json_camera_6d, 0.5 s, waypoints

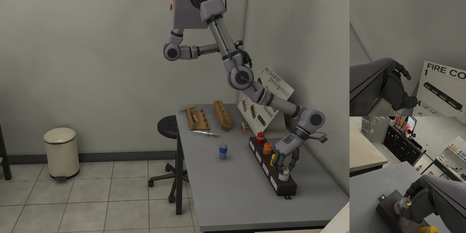R 431 206 1334, -1 92 39, -94 12 -32, 23, tips 18 28 124, 22 67 125, 5 66 125, -12 43 56, -28 40 51. L 430 -291 2024, 37 92 12, -58 33 -74, 28, tips 15 -17 125, 23 -76 126, 5 -43 74, -11 -40 66, -27 -38 59. Base. Camera 826, 1 -91 -42
{"right": {"position": [0.431, 0.206, 1.334], "rotation": [0.339, 0.372, -0.864, -0.941, 0.120, -0.318], "gripper": 0.023, "thumb": [0.018, 0.028, 0.124], "index": [0.022, 0.067, 0.125], "middle": [0.005, 0.066, 0.125], "ring": [-0.012, 0.043, 0.056], "little": [-0.028, 0.040, 0.051]}, "left": {"position": [0.430, -0.291, 2.024], "rotation": [0.724, -0.205, -0.659, -0.582, 0.333, -0.742], "gripper": 0.028, "thumb": [0.015, -0.017, 0.125], "index": [0.023, -0.076, 0.126], "middle": [0.005, -0.043, 0.074], "ring": [-0.011, -0.040, 0.066], "little": [-0.027, -0.038, 0.059]}, "base": [0.000, 0.000, 0.000]}

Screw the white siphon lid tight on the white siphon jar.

{"right": {"position": [0.432, 0.206, 1.329], "rotation": [0.337, 0.383, -0.860, -0.942, 0.123, -0.314], "gripper": 0.026, "thumb": [0.017, 0.028, 0.124], "index": [0.022, 0.069, 0.125], "middle": [0.005, 0.068, 0.125], "ring": [-0.012, 0.042, 0.056], "little": [-0.028, 0.041, 0.051]}, "left": {"position": [0.430, -0.291, 2.024], "rotation": [0.722, -0.197, -0.663, -0.587, 0.334, -0.738], "gripper": 0.028, "thumb": [0.015, -0.017, 0.125], "index": [0.023, -0.076, 0.126], "middle": [0.005, -0.043, 0.073], "ring": [-0.011, -0.040, 0.065], "little": [-0.027, -0.038, 0.059]}, "base": [0.000, 0.000, 0.000]}
